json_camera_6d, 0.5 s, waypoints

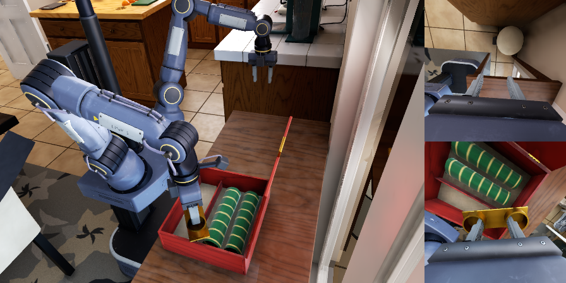R -48 174 739, 10 78 62, 23 59 -78, 51. L 215 -267 1251, 10 78 62, 92 17 -35, 53. Base. Camera 719, -9 -78 -62
{"right": {"position": [-0.048, 0.174, 0.739], "rotation": [0.968, -0.218, 0.121, 0.230, 0.587, -0.777], "gripper": 0.051}, "left": {"position": [0.215, -0.267, 1.251], "rotation": [0.376, -0.604, 0.703, 0.922, 0.166, -0.350], "gripper": 0.053}, "base": [0.000, 0.000, 0.000]}

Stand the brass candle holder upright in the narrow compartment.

{"right": {"position": [-0.061, 0.122, 0.802], "rotation": [0.936, 0.142, -0.323, -0.339, 0.614, -0.712], "gripper": 0.046}, "left": {"position": [0.216, -0.267, 1.251], "rotation": [0.376, -0.604, 0.703, 0.922, 0.165, -0.351], "gripper": 0.053}, "base": [0.000, 0.000, 0.000]}
